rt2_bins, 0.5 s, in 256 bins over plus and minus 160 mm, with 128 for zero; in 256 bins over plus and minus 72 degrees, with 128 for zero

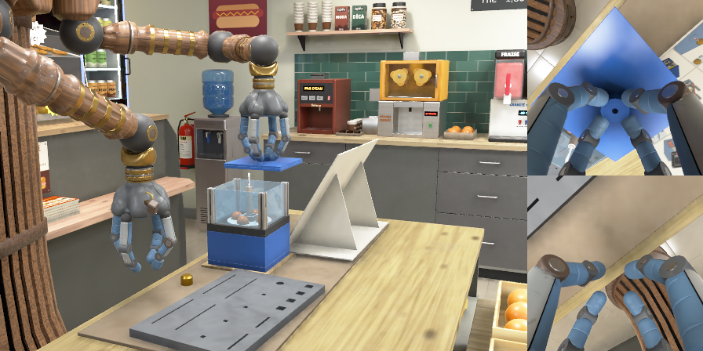R 450 -292 82, 0 0 -100, -98 21 0, 41, tips 0 -30 179, 30 0 178, 0 30 179, -30 0 178. L 661 106 262, 0 0 -100, 27 96 0, 31, tips 0 25 177, 25 0 178, 0 -26 177, -25 0 177. Base. Camera 890 -1460 493, -14 97 -18, 99 14 -1

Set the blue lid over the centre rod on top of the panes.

0 128 127 128 128 128 128 202 128 128 128 128 128 128 128 128 128 128 128 128 118 36 147 128 128 127 234 128 128 128 128 128 128 128 128 128 128 128 128 128 128 128
